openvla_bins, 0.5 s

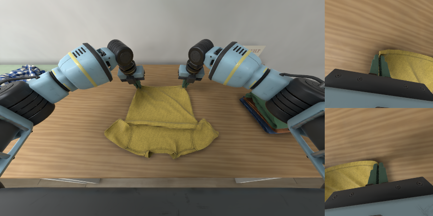R 123 -126 594, -10 40 91, 99 6 8, 4. L -129 -119 585, 12 39 91, 99 -6 -10, 4. Base. Head 0 52. Camera 1226, 0 -62 -79

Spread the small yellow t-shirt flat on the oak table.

132 113 111 140 115 135 12 122 111 112 140 141 120 13 128 128 128 128 128
